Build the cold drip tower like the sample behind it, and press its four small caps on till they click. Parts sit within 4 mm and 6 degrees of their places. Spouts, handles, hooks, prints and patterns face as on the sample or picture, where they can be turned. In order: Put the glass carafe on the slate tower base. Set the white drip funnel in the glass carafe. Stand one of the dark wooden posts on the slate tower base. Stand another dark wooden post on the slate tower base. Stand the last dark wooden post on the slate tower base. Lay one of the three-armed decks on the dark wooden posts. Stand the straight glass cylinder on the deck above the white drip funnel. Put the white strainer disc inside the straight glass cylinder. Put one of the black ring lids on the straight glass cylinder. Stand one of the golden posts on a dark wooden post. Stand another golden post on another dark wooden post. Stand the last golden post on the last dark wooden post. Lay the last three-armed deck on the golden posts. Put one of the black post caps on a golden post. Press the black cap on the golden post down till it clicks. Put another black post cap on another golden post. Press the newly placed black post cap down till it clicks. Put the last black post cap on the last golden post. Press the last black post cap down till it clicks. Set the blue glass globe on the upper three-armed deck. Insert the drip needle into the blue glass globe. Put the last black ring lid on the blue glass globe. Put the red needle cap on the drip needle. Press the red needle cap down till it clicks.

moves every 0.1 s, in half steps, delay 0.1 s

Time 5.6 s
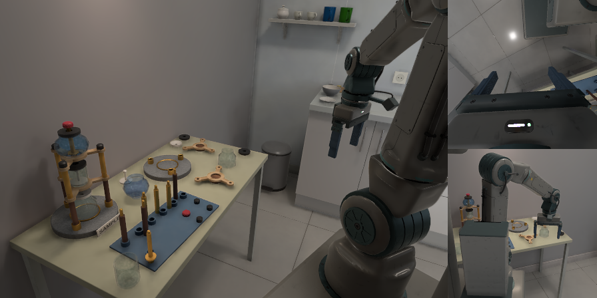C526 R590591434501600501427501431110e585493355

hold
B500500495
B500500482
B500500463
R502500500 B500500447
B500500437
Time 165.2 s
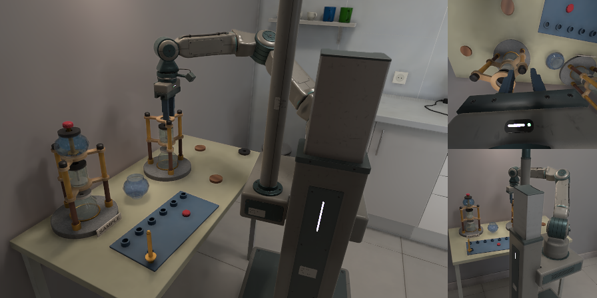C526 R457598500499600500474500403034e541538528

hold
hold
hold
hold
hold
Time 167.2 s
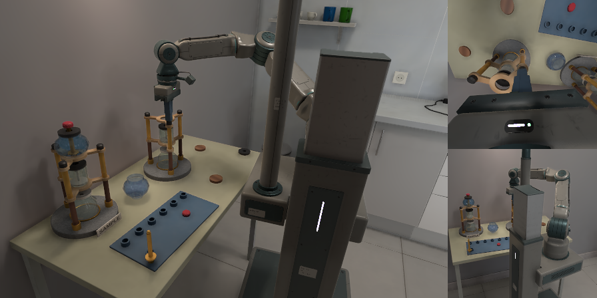C526 R457599500499600500475500403000e541538528

R500488498
hold
hold
hold
R498490496
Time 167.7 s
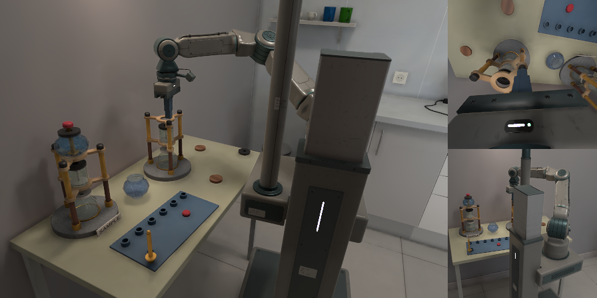C526 R457598500499600500474500403000e541538528

R493482486
R480486461
R465498438500498500540e454506468
R452518425500496500540e440520463
R448538423500496500540e434528461
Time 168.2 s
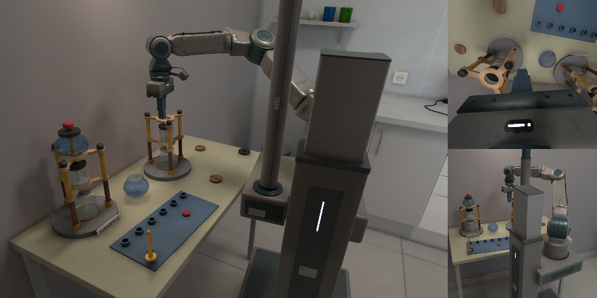C526 R450597488499600500476500403030e532538521

R450554427500496500540e436534461
R453566435500494502539e440540465
R457576446500494502500e446546469
R460582452e449548471
R466590460500496500500e455550474
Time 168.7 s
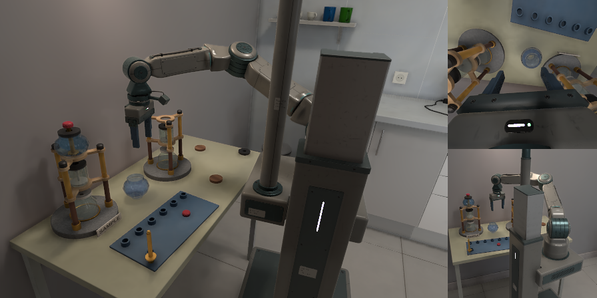C526 R438615472499600501480500402079e516550512

R474592469500494500500e463550480
R483582479e475544489
R491564487e484534495
R496542496e492522500
R498524498e496514502
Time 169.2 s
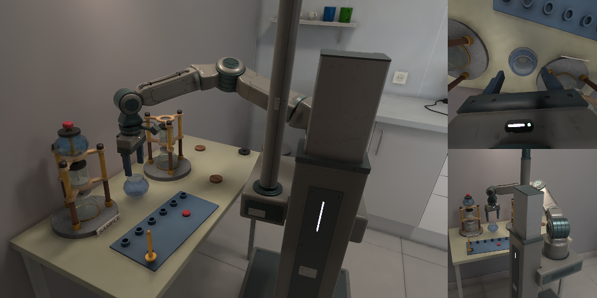C526 R433634467500600501483500402079e509560508

R500512500
hold
hold
hold
hold
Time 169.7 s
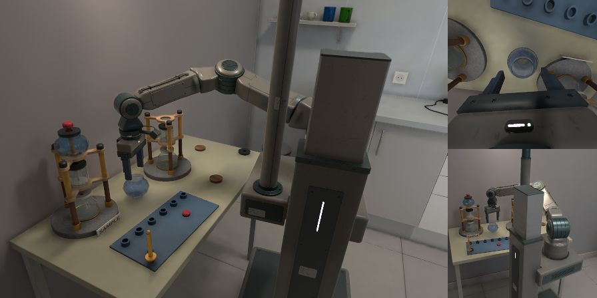C526 R433636467499600501483500402079e509561509

R500506500
R500516500
R500524500
R500528500
R500522500
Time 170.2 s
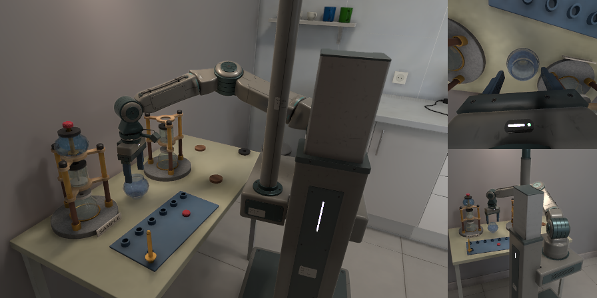C526 R433641467499600501483500402079e508563509

R500514500
R502506500
hold
R500500500
R500500500500498500466
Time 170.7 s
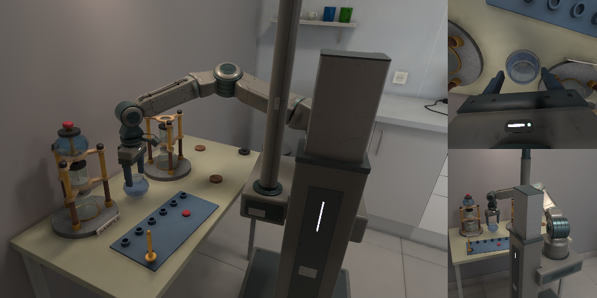C526 R433643467499600500483500402079e508564509

hold
hold
hold
hold
hold
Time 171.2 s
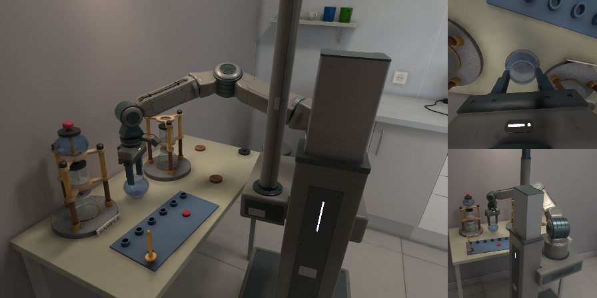C526 R433643467499600501484500401055e508564509

R500484500
R498466504
R495440516e510478505
R493420526e516472507
R492406536
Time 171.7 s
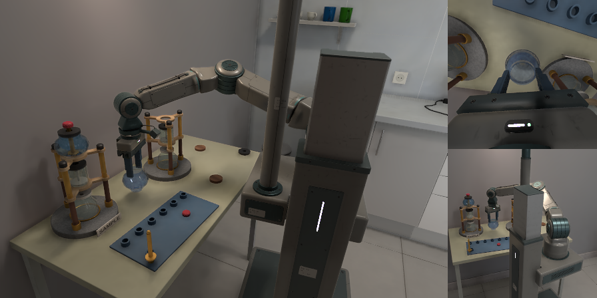C526 R432632470499600500484500401055e510559509

R494400542
R496400548
R497400550e520466505
R503404552
R509408557
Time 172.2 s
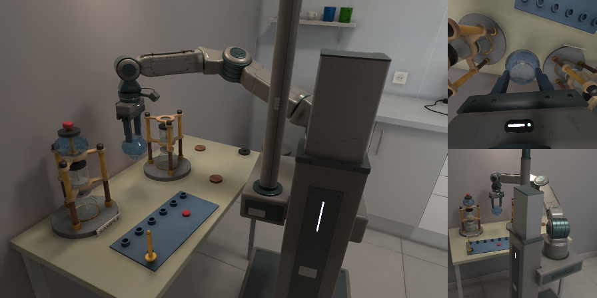C526 R431605483500600500483500401055e515549510

R515410561
R521412565e529470514
R530422570
R540434574
R552450577
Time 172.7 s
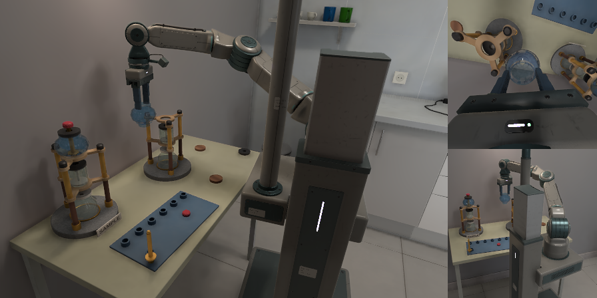C526 R438584501500600500483500401055e524540514

R560470579e564480547
R557498569e560492549
R545516552e548500543
R527522527500500500500e529504528
R511518513e513504513
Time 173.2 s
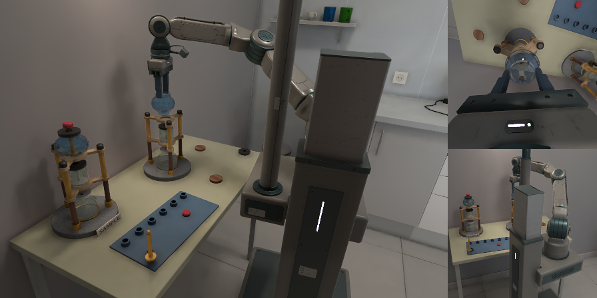C526 R451583516499600501483500401055e538537526

hold
R500502500
hold
hold
hold
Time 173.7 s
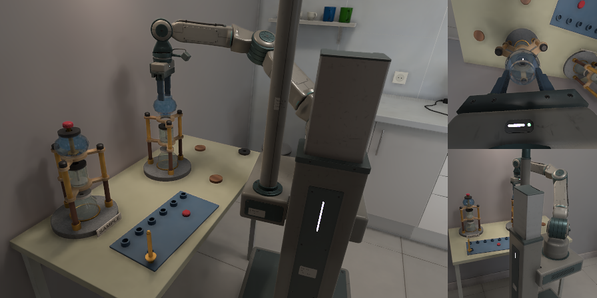C526 R451585517499600501483500401055e538538526

hold
R500502500
R500506500
R500508500
R500508500
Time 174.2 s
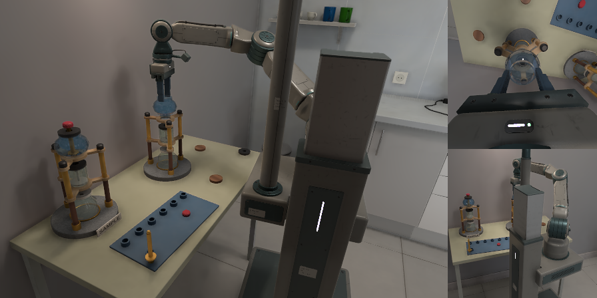C526 R451586517499600501483500401055e538538526

R502510500
R502510500
R500510500
R500510500
R500510500
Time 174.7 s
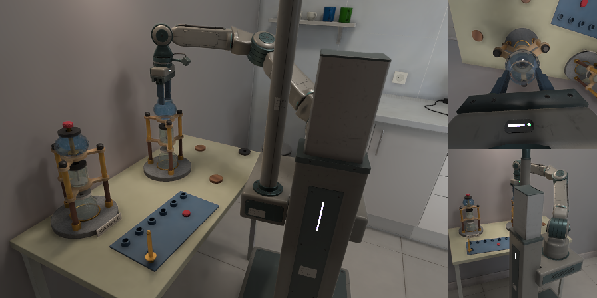C526 R451589517499600501483500401055e538539527

R502506500
hold
hold
R500500500
R500500500500500500514
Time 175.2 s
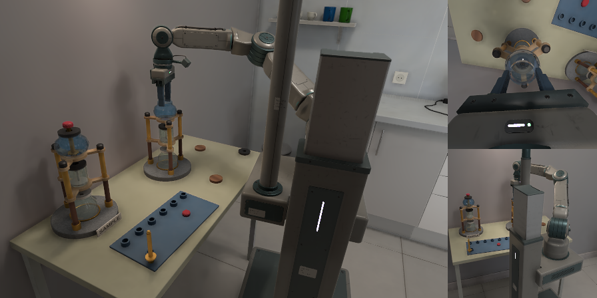C526 R451590517499600501483501401055e538539527

R500502500
hold
hold
R500496500
R500484498
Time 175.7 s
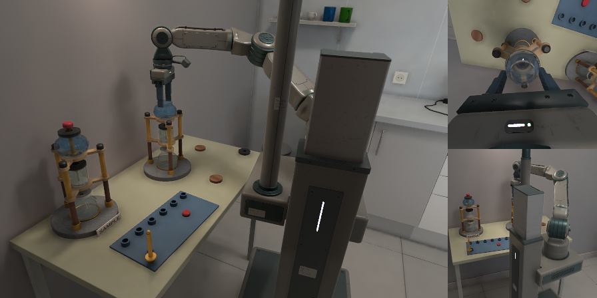C526 R451590517499600501483501401069e538539527

R502472492
R510466466e505484490
R517466439500500500464e507478488
R521480413e507474484
R521500399e501478482
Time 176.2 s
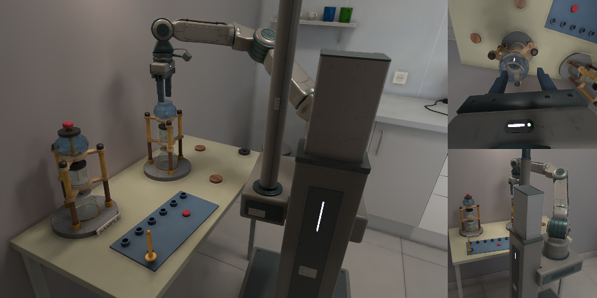C526 R454583505499600501483501401033e539534524

R517514395e495484480
R515520397e487488479
R515524397e481490477
R513528397e477494473
R511532396e471498470
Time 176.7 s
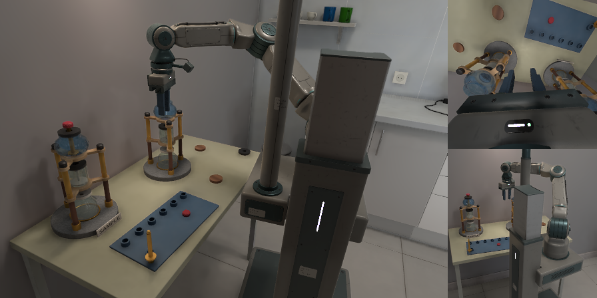C526 R458589477499600501483501401033e536531518

R509534398e468500468
R509536400e464502464
R509536400e462504460
R509538400e458506456
R507540400e456510454
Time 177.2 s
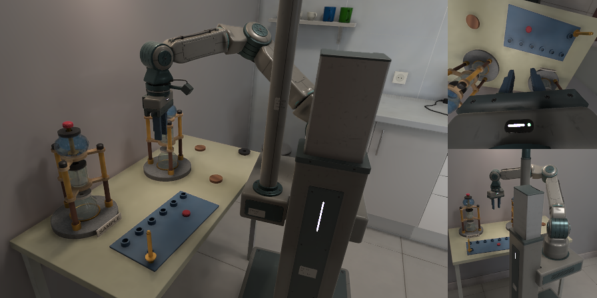C526 R460599450499600501483501401033e526531507

R507542400e455514450
R507542400e455516446
R505542402e455518442
R505544402e455520438
R505544402e457524434
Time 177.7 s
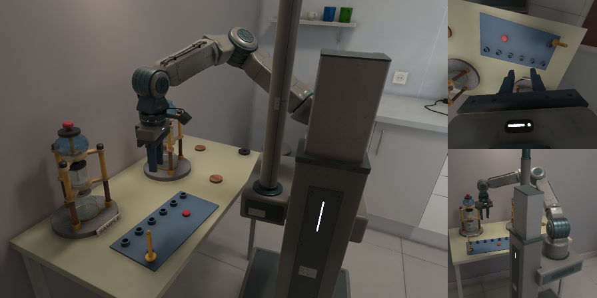C526 R461611423499600500483500401033e513536492

R505546404e459528432
R503548406e462532430
R503550408e464532428
R504546420e471530436
R503540438e479528451
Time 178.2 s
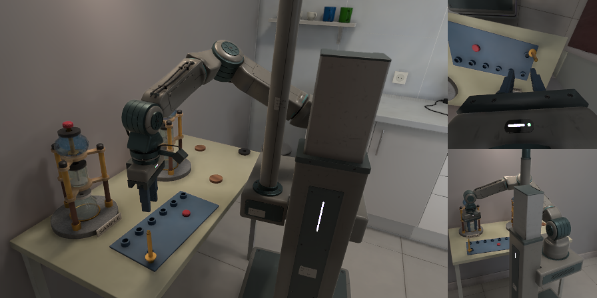C526 R462623398499600500484500401033e503544473

R500530464
R501520482
R500510494
hold
R500500500500502500500
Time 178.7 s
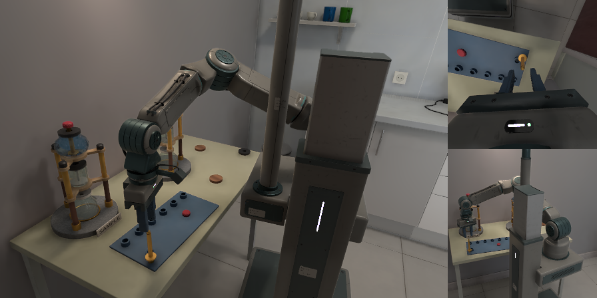C526 R462628393499600500484500401033e501547469

hold
hold
hold
R500510500
R500524500
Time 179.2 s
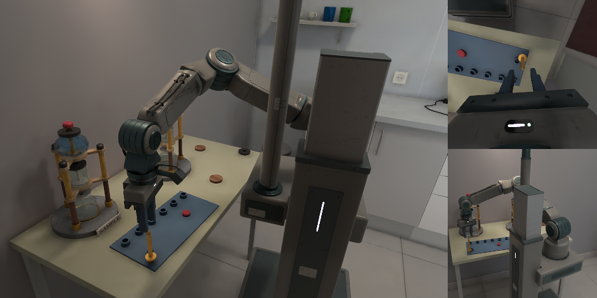C526 R462629393499600500483500402033e501548468

R502540500
R502546500
R500538500
R500524500
Re496510504
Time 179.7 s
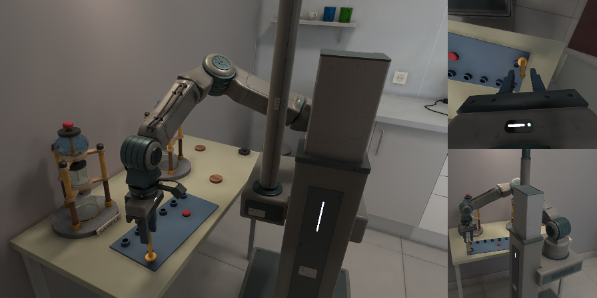C526 R462639393499600500483500402033e499552467

hold
hold
R500500500500500500467
hold
hold
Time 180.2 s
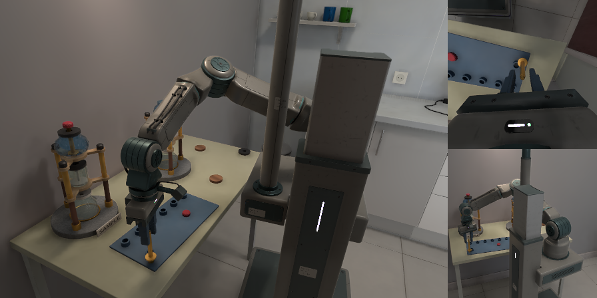C526 R462639393499600500483500401010e499553468

hold
hold
hold
R502484500
R502468502
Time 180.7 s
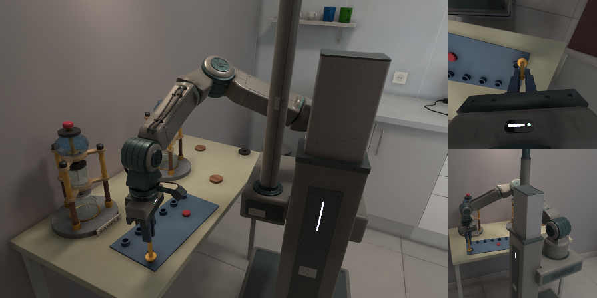C526 R462638393499600500483500401010e499552468

R504452504
R505442512
R510426531e524460533
R515416549e533452552
R517416567e539450562
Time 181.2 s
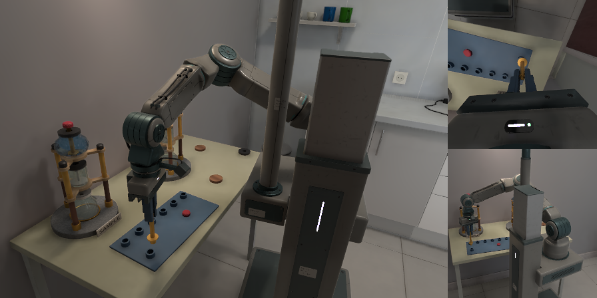C526 R464621399499600500483500402010e505542475

R516420577e545450566
R512426583e549456567
R508430587e549462565
R503432588e549466563
R499434590e551470559
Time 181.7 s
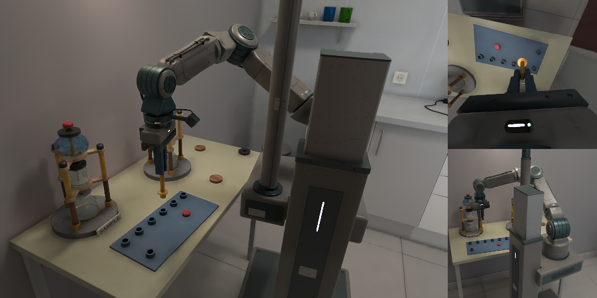C526 R467601421499600500483500402010e518530493

R495436590e549476553
R493436590e548482549
R489436592e544484544
R487436591e540488538
R483438591e534492534
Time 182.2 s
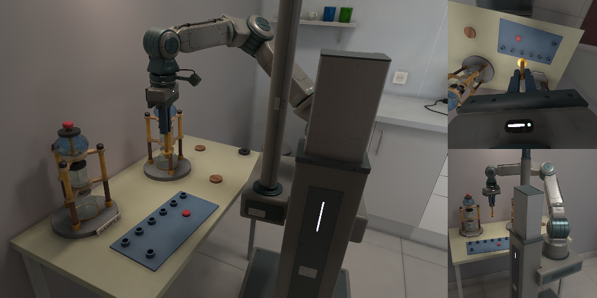C526 R465584446499600500483500402010e530525505

R483440591e531494528
R481440591e527494523
R479440593e521498519
R477444593e513500515
R475446593e507502510
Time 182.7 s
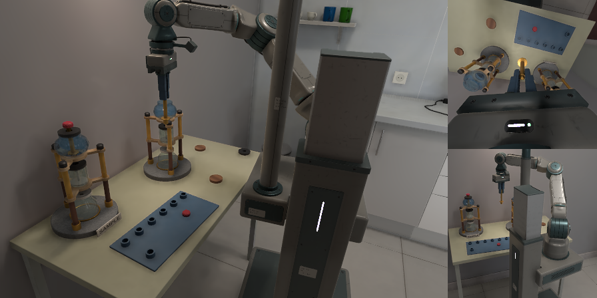C526 R460567471499600500482500402010e536525512

R475448595e504502504
R475452597e504492492
R475458599e499492488
R475464601e493494486
R477482605e488506495
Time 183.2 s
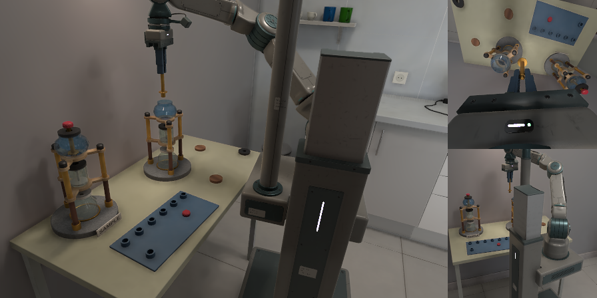C526 R453555498500600500482500402010e536524510

R481502603e486520509
R490536584e497526526
R497562558500500500500e510524537
R501564528e516518535
R499556510e513514525
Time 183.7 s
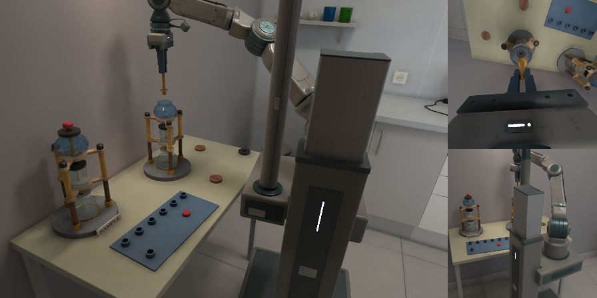C526 R451565517500600500482500402010e536529517

R500548500e511510519
R502546500e509510518
R502546500e507512516
R500544498e505512514
R500534500e503510512
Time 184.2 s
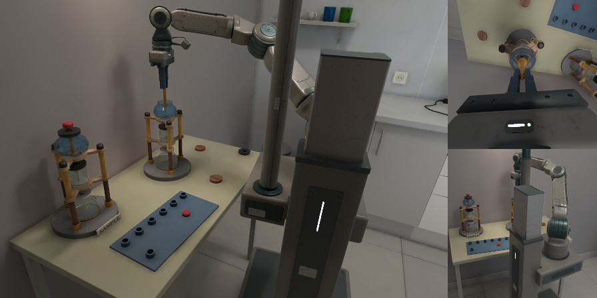C526 R451578517499600500483500402010e538532521

R500524500
R500512498
R500504498
hold
hold
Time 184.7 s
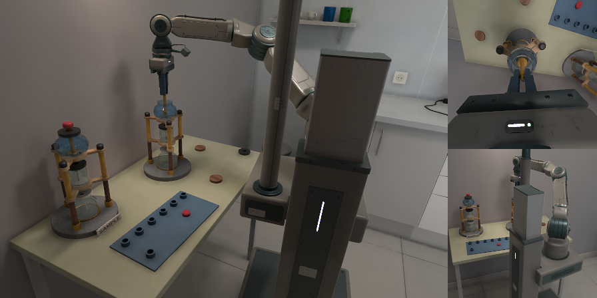C526 R451581517499600500483500402010e538533522

hold
R502500500
R502502502
R500506502
R500510500
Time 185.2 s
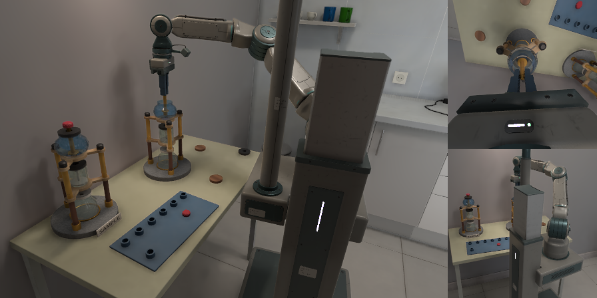C526 R451582517499600500483500402010e538533523

R500512500
R502510500
R500510500
R500510500
R500512500
